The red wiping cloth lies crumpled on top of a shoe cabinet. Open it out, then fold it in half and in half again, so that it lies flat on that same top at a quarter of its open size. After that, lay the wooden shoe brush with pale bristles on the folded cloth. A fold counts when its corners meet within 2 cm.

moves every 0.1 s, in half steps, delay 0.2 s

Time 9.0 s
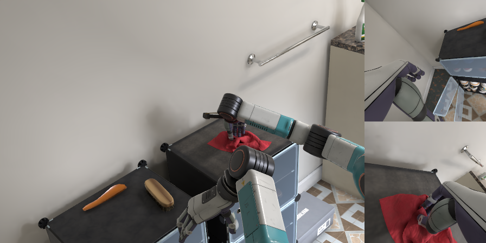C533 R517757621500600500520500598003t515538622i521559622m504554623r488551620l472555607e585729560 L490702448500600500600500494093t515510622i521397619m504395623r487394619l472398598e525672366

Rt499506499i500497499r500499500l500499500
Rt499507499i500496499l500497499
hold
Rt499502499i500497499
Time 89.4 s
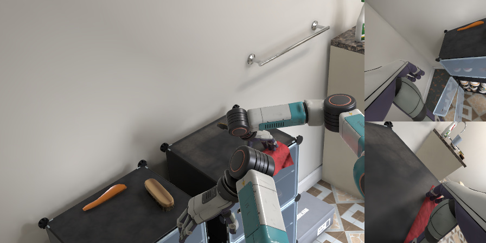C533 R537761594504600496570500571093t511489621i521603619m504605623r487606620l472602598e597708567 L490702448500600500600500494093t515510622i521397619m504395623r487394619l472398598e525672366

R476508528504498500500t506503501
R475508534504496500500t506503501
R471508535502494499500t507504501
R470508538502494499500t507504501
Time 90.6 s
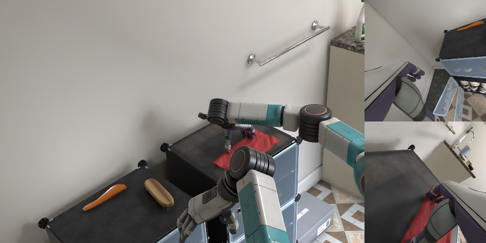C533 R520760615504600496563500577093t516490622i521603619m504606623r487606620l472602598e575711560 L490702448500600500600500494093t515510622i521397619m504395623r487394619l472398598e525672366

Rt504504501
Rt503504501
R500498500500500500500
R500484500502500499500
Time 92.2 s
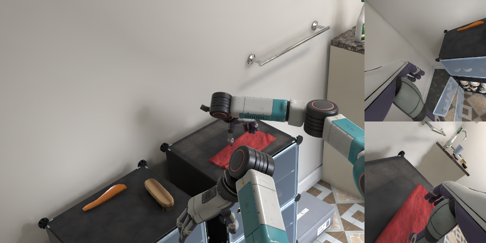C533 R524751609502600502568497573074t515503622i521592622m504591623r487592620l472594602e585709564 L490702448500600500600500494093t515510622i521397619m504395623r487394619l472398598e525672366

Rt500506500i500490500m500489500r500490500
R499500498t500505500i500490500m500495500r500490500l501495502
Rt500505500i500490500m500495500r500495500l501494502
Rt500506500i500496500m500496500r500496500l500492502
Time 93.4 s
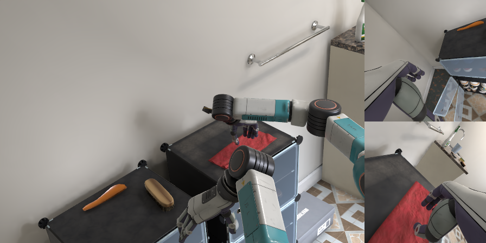C533 R526753608502600502570497572037t515521622i521573623m504573623r487574619l472575607e586709564 L490702448500600500600500494093t515510622i521397619m504395623r487394619l472398598e525672366

R502526499498500501500
R502524499
R502516499
hold
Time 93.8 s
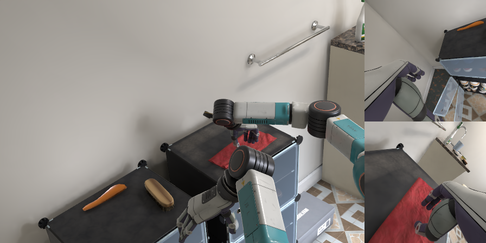C533 R526758608501600501570498572036t515522622i521573623m504573623r487574619l472575607e586710564 L490702448500600500600500494093t515510622i521397619m504395623r487394619l472398598e525672366

R500500500
R500500500
hold
hold
R502502499
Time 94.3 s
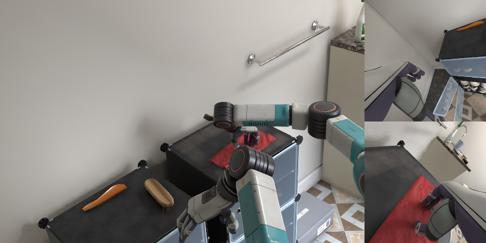C533 R526760608501600501570498572036t515522622i521573623m504573623r487574619l472575607e586711564 L490702448500600500600500494093t515510622i521397619m504395623r487394619l472398598e525672366

R500504500
R500506500i500501500m500499500l500497501
Rt500503500i500497500m500496500r500496500l500492501
R503506501500500500500t500504500i500496500m500495500r500495500
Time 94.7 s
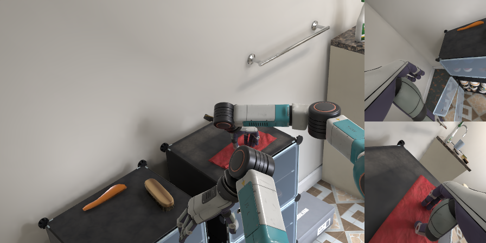C533 R526760608501600501570499572035t515523622i521573623m504573623r487574619l472575607e586711564 L490702448500600500600500494093t515510622i521397619m504395623r487394619l472398598e525672366

Ri500496500m500495500r500495500l500497500
Rt500504500i500496500m500495500r500495500l500501500
R500504500i500496500
Rt500504500i500496500
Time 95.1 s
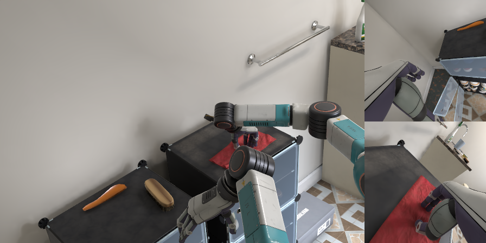C533 R526760608500600501570499572026t515526622i521568623m504566623r487567619l472569608e587711564 L490702448500600500600500494093t515510622i521397619m504395623r487394619l472398598e525672366

Rt500504500l500506499
Rt501509498i500495499m500497499r500496500
Rt502519494i499490498m500493498r500494500l500502500
Rt503521492i499488497m500492498l500496500
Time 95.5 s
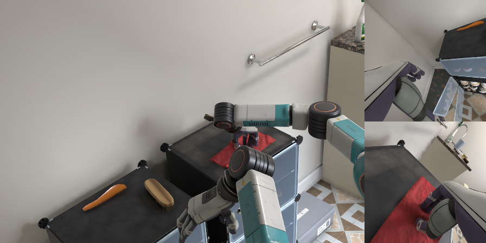C533 R526760608501600501570499572019t515530621i521564623m504565623r487565619l472574607e587711564 L490702448500600500600500494093t515510622i521397619m504395623r487394619l472398598e525672366

R500504500t502518492i499489497m500493498r500496500
Rt502512495i500491498m500495499r500497500l501498500
R500504500i500490497r500497500l501497500
Rt502513494m500496499r500497500
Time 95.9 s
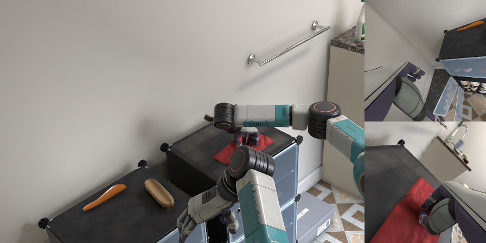C533 R526760608501600501570499572000t516543617i520558622m504557621r487559619l472570608e586711564 L490702448500600500600500494093t515510622i521397619m504395623r487394619l472398598e525672366

Rt502515493i500488496m500494499r500496500l500498500
Rl500499500
Rt502515493l500499500
R501506497
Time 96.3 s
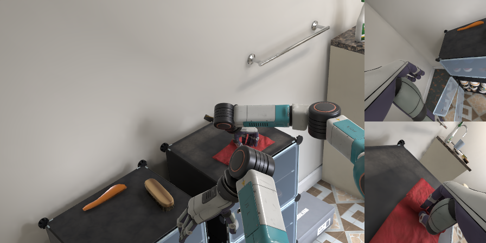C533 R526760608501600501570499572000t516544618i521558622m504555621r487555619l473568608e586711564 L490702448500600500600500494093t515510622i521397619m504395623r487394619l472398598e525672366

Rt502516492i499487495m501495498r500498500l500499500
Rl500499500
R500506500
Rl500499500
R500500500
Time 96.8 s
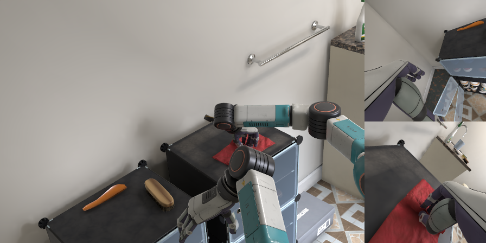C533 R526760608501600501570498572000t517544618i522558622m504555621r487552619l473566608e586711564 L490702448500600500600500494093t515510622i521397619m504395623r487394619l472398598e525672366

R500498500l500499500
R500496500
R500490500l500499500
R500482500m500494498
R500474500l500499500
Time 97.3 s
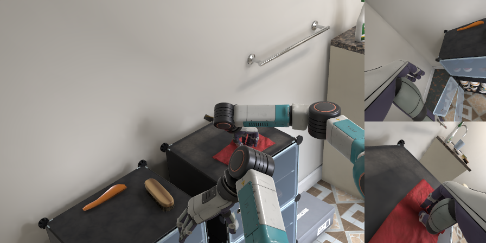C533 R526760608501600501570499572000t517544618i522558622m504555622r487552619l472566608e586711564 L490702448500600500600500494093t515510622i521397619m504395623r487394619l472398598e525672366

R502468499
R502466499
R500466500l500499500
R500476500
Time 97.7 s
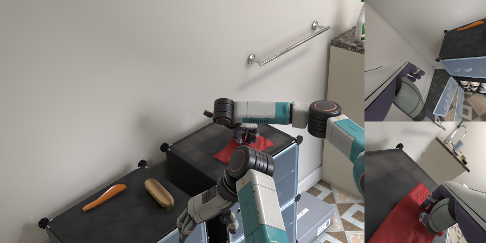C533 R526754608501600501570499572000t517544618i522558622m504555622r487552619l472565608e587709564 L490702448500600500600500494093t515510622i521397619m504395623r487394619l472398598e525672366

R500488500
Rl500499500
hold
hold
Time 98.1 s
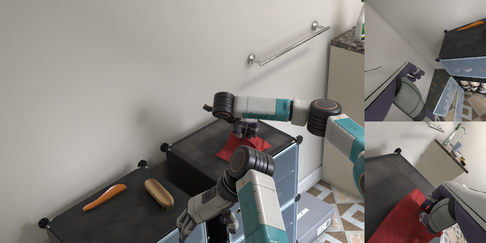C533 R526750608501600501570499572000t517544618i522558622m504554622r487552619l472563608e586709564 L490702448500600500600500494093t515510622i521397619m504395623r487394619l472398598e525672366

R502482499502496499500l500499500
R500454500504490498500e502474504
R500436500504488495500e506452503
R501432502506488495500e505450502
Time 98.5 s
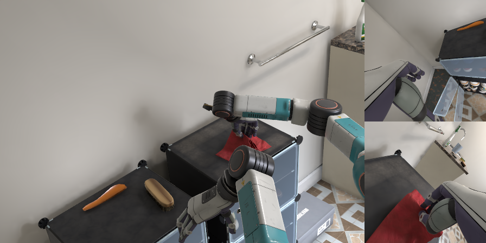C533 R526745608502600502567497574000t517544618i522558622m504554622r487552619l472562608e587706565 L490702448500600500600500494093t515510622i521397619m504395623r487394619l472398598e525672366

R502440512506486495500e505464502
R500452527507480496500e506482503
R497468542509476495500l500499500e508494503
R497480554510472497500e511500503
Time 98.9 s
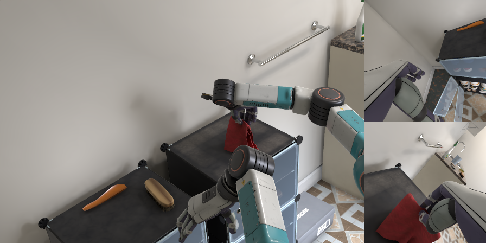C533 R526732611505600507558491581000t517544618i522558622m504554622r487552619l472562608e588698565 L490702448500600500600500494093t515510622i521397619m504395623r487394619l472398598e525672366

R498488560510468497500e518502504
R498492562512468496500e518504504
R498494564512470496500l501499500e515504503
R496496565510470497500e511504503
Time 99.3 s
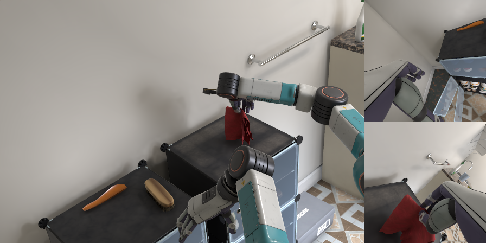C533 R525729624506599516537483591000t517544618i522558622m504554622r487552619l472561608e591698565 L490702448500600500600500494093t515510622i521397619m504395623r487394619l472398598e525672366

R496494565510470497500t501515493e513504502
R498494564511470499500l500499500e513504502
R500496547509478500500l500498500e508502503
R501498520504490500500
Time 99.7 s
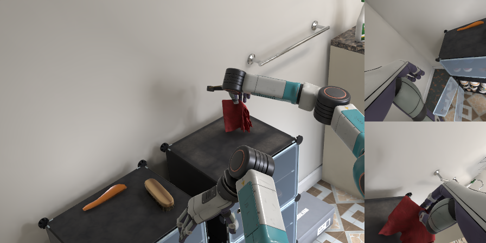C533 R524728639504597523515476596000t517545618i522558622m504554622r487552619l473560608e593699566 L490702448500600500600500494093t515510622i521397619m504395623r487394619l472398598e525672366

Rl500498500
R499498498l500498500
Rl500498500
hold
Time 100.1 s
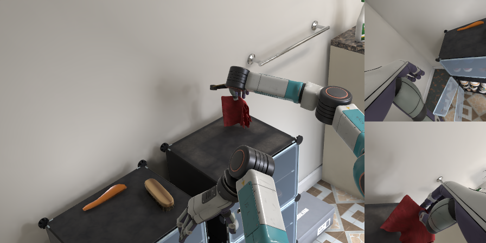C533 R524728641503597525511474596000t517545618i522558622m504555622r487552619l473558608e593699566 L490702448500600500600500494093t515510622i521397619m504395623r487394619l472398598e525672366

Rl500499500
Rl500499500
hold
Rl500499500
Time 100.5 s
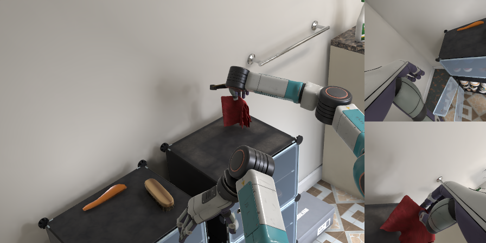C533 R524728641503597525511474596000t517545618i522558622m504555622r487552619l473556607e593699566 L490702448500600500600500494093t515510622i521397619m504395623r487394619l472398598e525672366

Rl500499500
Rl500499500
Rl500499500
Rl500499500
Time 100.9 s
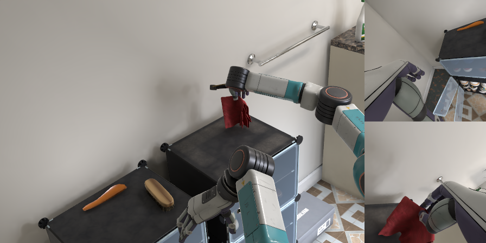C533 R524728641503597525511474596000t517545618i522558622m504555622r487552619l472555607e593699566 L490702448500600500600500494093t515510622i521397619m504395623r487394619l472398598e525672366

Rl500499500
Rl500499500
hold
hold
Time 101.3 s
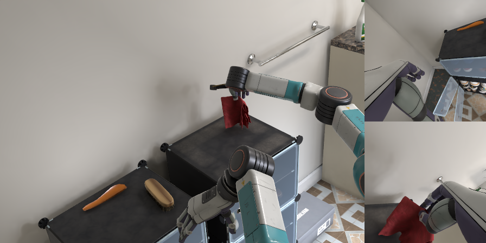C533 R524728641503597525511474596000t517545618i522558622m504555622r487552619l472554607e593699566 L490702448500600500600500494093t515510622i521397619m504395623r487394619l472398598e525672366

hold
hold
hold
hold
